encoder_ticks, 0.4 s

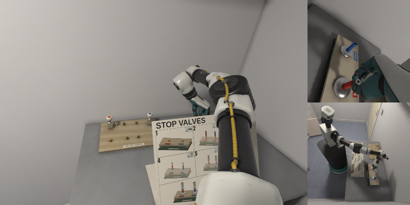R joints -26 108 43 -94 96 -76, 236 -751 979, -11 4 -99, -85 -51 7, 4, tips 16 36 125, 24 55 126, 7 55 127, -10 40 65, -21 39 58. Torso joints 280. Base. Head -55 26. Camera 88 -82 1406, 48 -73 -48, -81 -58 7
1750,3277,2536,977,3143,1178,4,16,36,125,24,55,126,7,55,127,-10,40,65,-21,39,58,280,0,0,2048,1424,2343

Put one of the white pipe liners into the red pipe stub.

1750,3277,2536,978,3143,1178,10,15,32,125,24,59,126,7,58,127,-10,40,64,-21,39,58,280,0,0,2048,1425,2343
